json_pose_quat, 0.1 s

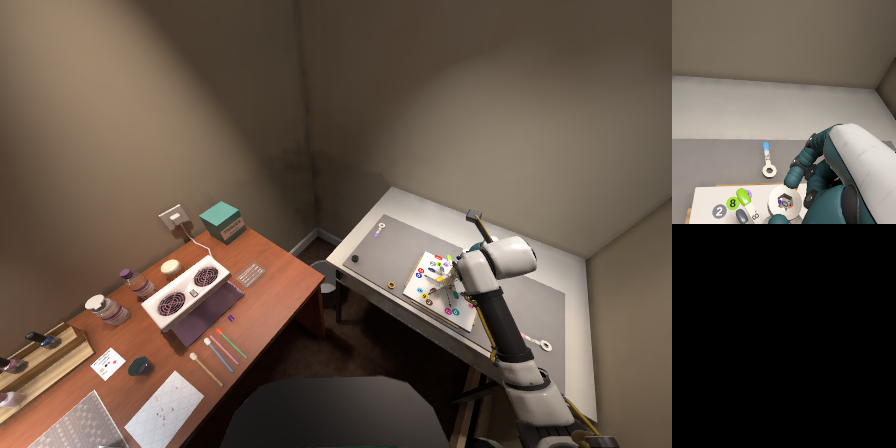R 464 -394 984, 37 21 -90, 48 -88 0, 13, tips 17 27 107, 17 65 108, 6 44 64, -10 42 58, -22 42 52. Base. Camera 75 -6 1516, 70 -1 -71, -2 -100 0
{"arm": {"position": [0.464, -0.394, 0.984], "rotation": [0.056, -0.945, -0.242, -0.211], "gripper": 0.013, "thumb": [0.017, 0.027, 0.107], "index": [0.017, 0.065, 0.108], "middle": [0.006, 0.044, 0.064], "ring": [-0.010, 0.042, 0.058], "little": [-0.022, 0.042, 0.052]}, "base": [0.000, 0.000, 0.000]}

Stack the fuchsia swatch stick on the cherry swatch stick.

{"arm": {"position": [0.464, -0.392, 0.982], "rotation": [0.066, -0.946, -0.240, -0.207], "gripper": 0.000, "thumb": [0.018, 0.030, 0.105], "index": [0.018, 0.060, 0.106], "ring": [-0.011, 0.042, 0.058], "little": [-0.021, 0.042, 0.052]}}
